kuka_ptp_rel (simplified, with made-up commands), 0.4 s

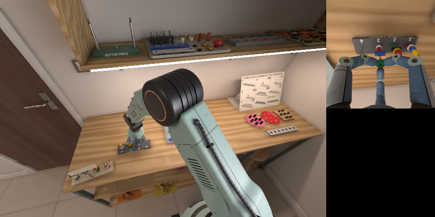R joints -32 41 101 -4 25 -28, 470 298 96, 14 10 -98, 45 88 16, 18, tips 0 -17 132, 15 8 132, -15 8 133. Torso joints 320. Base. Camera 48 197 774, 70 -11 -71, -16 -99 0

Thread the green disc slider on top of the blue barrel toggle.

PTP_REL {A1 -0.05, A2 1.05, A3 -0.22, A4 -0.15, A5 -0.86, A6 0.22}
GRIP(3.4)
